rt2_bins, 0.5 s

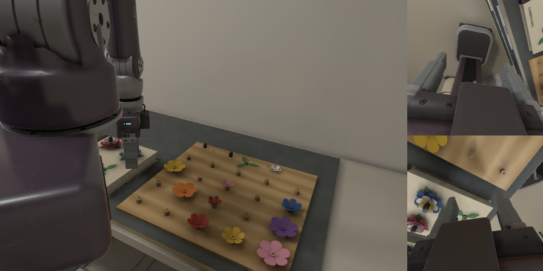R 325 -297 113, 0 1 -100, -97 23 0, 63. L 350 29 276, 0 0 -100, 0 -100 0, 94. Base. Camera -285 -218 469, 82 -36 -44, -39 -92 4

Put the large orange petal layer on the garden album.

0 82 65 108 128 128 110 83 128 128 128 128 128 128 0 128 128 128
